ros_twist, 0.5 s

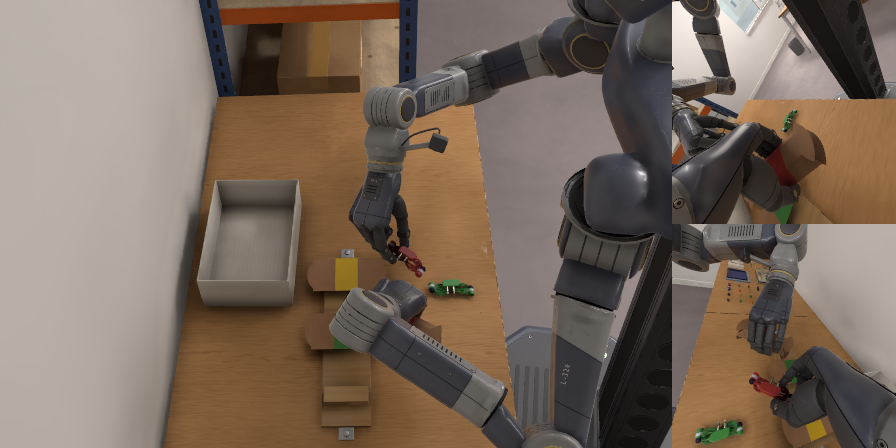R 371 76 881, -32 15 -93, 42 91 1, 10, tips 16 29 124, 15 63 126, 6 45 63, -10 41 57, -22 41 51. L 347 211 848, 12 -11 -99, 42 91 -5, 40, tips 16 -17 124, 21 -74 125, 4 -71 125, -12 -79 121, -28 -77 109. Base. Camera 249 951 1993, 16 -63 -76, -98 -19 -5

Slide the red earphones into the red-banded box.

right_twist: {linear: {x: 0.093, y: 0.016, z: 0.029}, angular: {x: -0.04, y: -0.08, z: -0.44}}
right_gripper: {position: 0.000}
right_thumb: {thumb_x: 0.000, thumb_y: -0.002, thumb_z: 0.001}
right_index: {index_x: 0.000, index_y: 0.000, index_z: 0.000}
right_middle: {middle_x: 0.000, middle_y: 0.000, middle_z: 0.000}
right_ring: {ring_x: 0.000, ring_y: 0.003, ring_z: -0.001}
right_little: {little_x: 0.000, little_y: 0.000, little_z: 0.000}
left_twist: {linear: {x: -0.063, y: -0.066, z: 0.024}, angular: {x: -0.08, y: -0.13, z: -0.50}}
left_gripper: {position: 0.026}
left_thumb: {thumb_x: 0.000, thumb_y: 0.000, thumb_z: 0.000}
left_index: {index_x: 0.000, index_y: 0.000, index_z: 0.000}
left_middle: {middle_x: 0.000, middle_y: 0.000, middle_z: 0.000}
left_ring: {ring_x: 0.000, ring_y: 0.000, ring_z: 0.000}
left_little: {little_x: 0.001, little_y: 0.002, little_z: 0.000}
cmd_vel: {linear: {x: 0.000, y: 0.000}, angular: {z: 0.000}}
